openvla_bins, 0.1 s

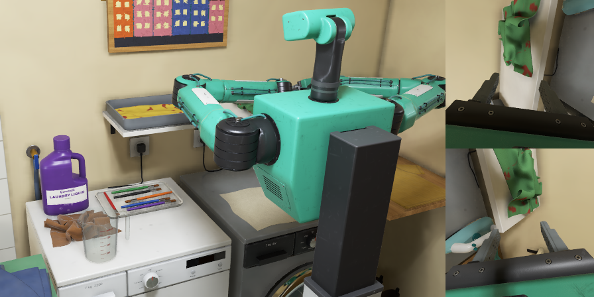R 283 -197 2147, -50 15 85, -21 -98 5, 72. L 141 -174 2071, -33 11 94, 11 99 -8, 72. Base. Camera 991, 5 -93 -38

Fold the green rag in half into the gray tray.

127 138 129 138 125 133 163 130 137 131 139 127 132 162 128 128 128
